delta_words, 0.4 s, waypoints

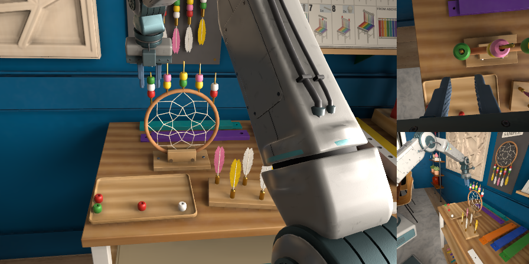R -115 301 824, -3 97 26, 99 0 13, 31. Base. Camera 590, 2 48 88, 100 -5 0

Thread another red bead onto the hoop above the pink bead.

R left 1 down 113 near 116 tipnear 1 ccw 1 B500500500
